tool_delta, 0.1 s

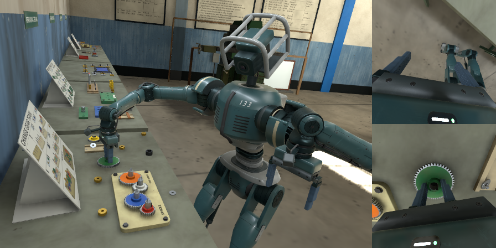R -290 584 1063, 0 100 0, -56 0 83, 34. L 321 399 620, 1 100 1, -62 0 79, 110. Base. Camera 607, 3 34 94, 100 -10 0

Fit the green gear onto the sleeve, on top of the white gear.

R500500499500500500488 L500500500 B500500500
